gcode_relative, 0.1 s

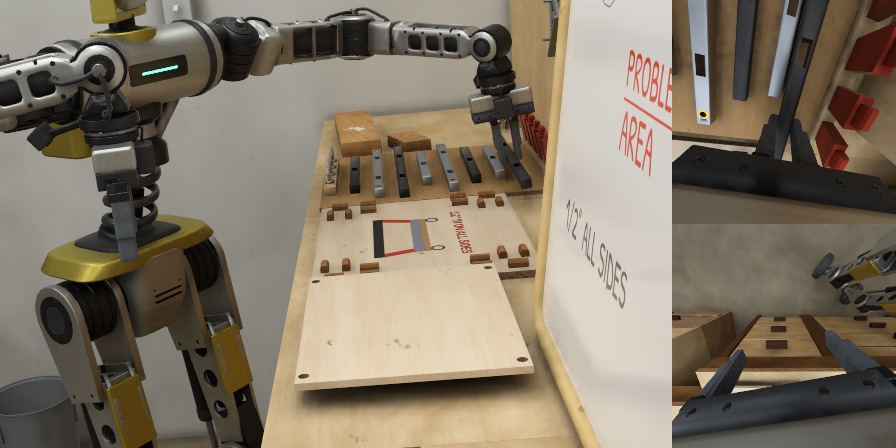R 359 -301 158, -1 0 -100, -77 64 1, 110. L 404 559 62, 10 8 -99, 79 60 12, 19. Base. Camera 1305 -1032 492, -62 73 -28, 78 62 -10

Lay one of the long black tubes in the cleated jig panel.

T2 G91 G1 X11.5 Y-23.3 Z0.3 A0.0 B0.6 C-0.1 S0.2
